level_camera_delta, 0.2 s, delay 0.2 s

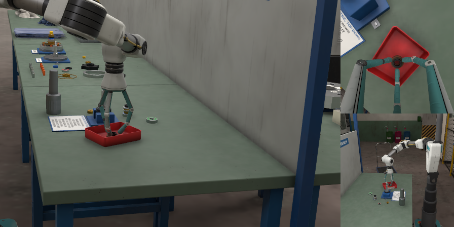R -162 580 1820, 0 100 0, 72 0 -69, 34, tips 0 -24 199, 20 11 199, -20 12 199. Base. Camera 610, 1 27 96, 100 -5 0

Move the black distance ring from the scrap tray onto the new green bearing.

R500503500500500500503t500499500i502501501m499500500 B500500500
